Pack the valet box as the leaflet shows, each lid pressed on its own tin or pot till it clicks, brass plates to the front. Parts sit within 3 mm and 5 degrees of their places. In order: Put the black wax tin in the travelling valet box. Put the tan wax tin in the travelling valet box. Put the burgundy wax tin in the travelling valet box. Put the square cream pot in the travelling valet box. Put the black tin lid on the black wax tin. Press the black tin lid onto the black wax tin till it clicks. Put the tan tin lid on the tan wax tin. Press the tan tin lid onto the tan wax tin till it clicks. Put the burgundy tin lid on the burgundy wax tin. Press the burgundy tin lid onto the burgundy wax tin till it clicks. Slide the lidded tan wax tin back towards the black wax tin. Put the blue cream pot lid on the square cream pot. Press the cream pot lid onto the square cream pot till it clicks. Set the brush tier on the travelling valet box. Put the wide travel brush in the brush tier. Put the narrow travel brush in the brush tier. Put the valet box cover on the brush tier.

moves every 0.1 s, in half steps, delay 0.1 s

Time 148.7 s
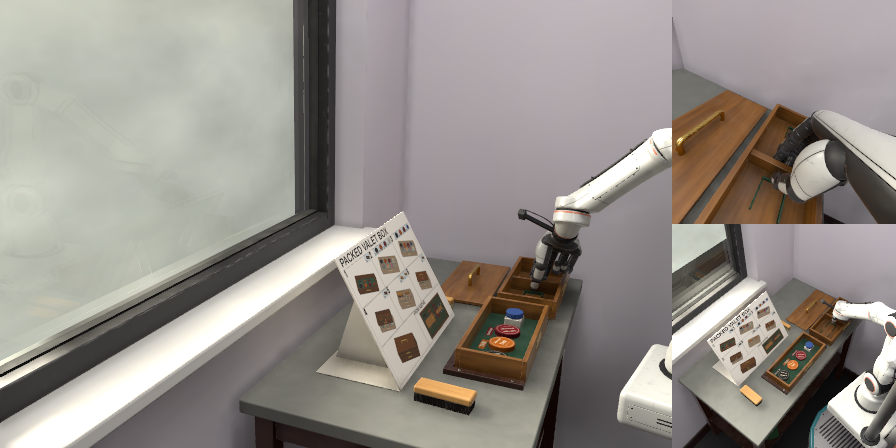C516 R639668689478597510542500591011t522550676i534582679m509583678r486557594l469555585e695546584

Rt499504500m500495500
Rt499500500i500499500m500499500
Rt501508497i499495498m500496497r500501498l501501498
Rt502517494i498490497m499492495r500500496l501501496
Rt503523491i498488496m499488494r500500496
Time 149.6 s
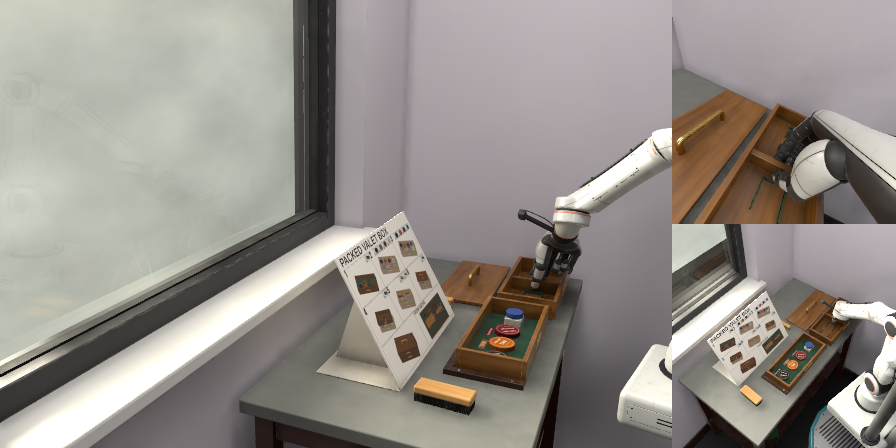C516 R639669689478597510542500591006t522553676i534581678m509581677r486557588l470557579e695546584

R500496500r500501496l500501497
R500480498
R501458496t503522492r499501497l500501497
R496430491
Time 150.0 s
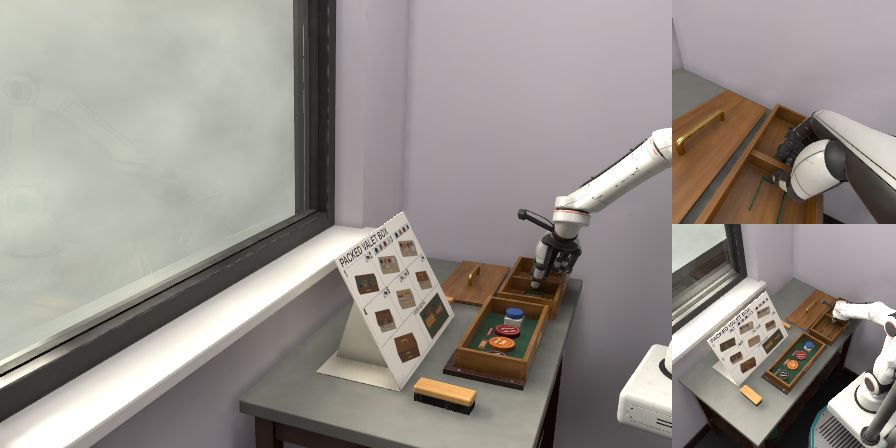C516 R639668689478597510542500591006t521553676i534580678m509580677r486558583l470558575e695546583

R492412480r499502498l500501498
R483410457
R474420436
R464448418498498500500r500502499
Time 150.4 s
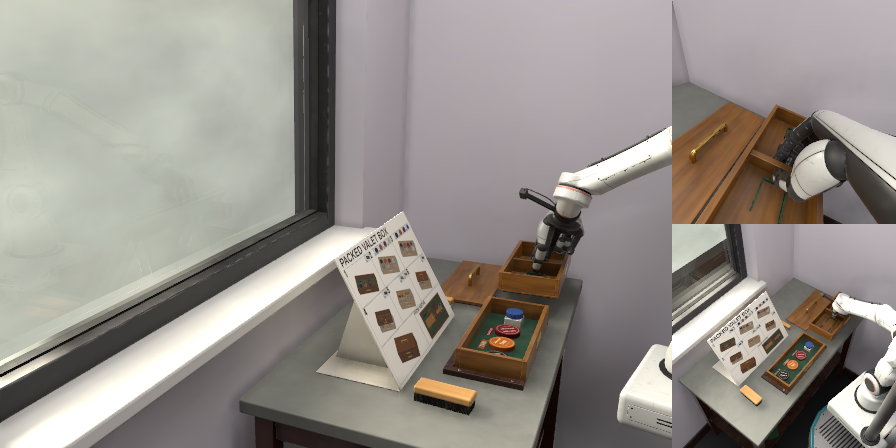C516 R637652684478597511542500591006t521553676i534580678m509581677r486560580l469559573e703546574

R458470408
R453484403
R449490404
R447494403496500501500
